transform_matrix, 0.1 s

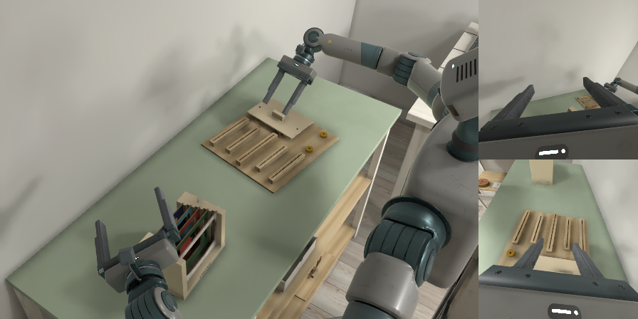R 672 -366 126, 10 73 -68, 99 -13 0, 75. L 570 436 408, 77 -63 -12, -54 -74 41, 128. Base. Camera 32 896 1223, 38 -61 -70, -83 -55 4
right matrix: 0.086 0.992 0.097 0.672 0.675 -0.129 0.726 -0.366 0.733 0.003 -0.681 0.126; gripper: 0.075
left matrix: 0.339 -0.538 0.772 0.570 0.252 -0.739 -0.625 0.436 0.907 0.406 -0.115 0.408; gripper: 0.128
base: 0.000 0.000 0.000

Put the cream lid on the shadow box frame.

right matrix: 0.101 0.989 0.105 0.682 0.679 -0.146 0.719 -0.413 0.727 -0.001 -0.687 0.109
left matrix: 0.339 -0.538 0.772 0.569 0.252 -0.739 -0.625 0.436 0.906 0.406 -0.115 0.408
